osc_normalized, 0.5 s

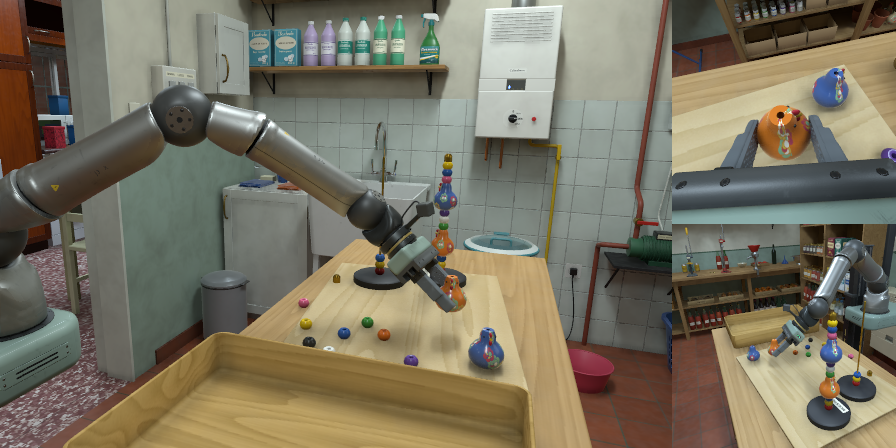R 330 -734 86, -12 -76 -64, -99 15 0, 53. Camera -515 -803 406, 92 32 -22, 33 -94 2

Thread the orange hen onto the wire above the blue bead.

[0.403, 0.326, 0.561, -0.004, -0.002, 0.147, 0.22]
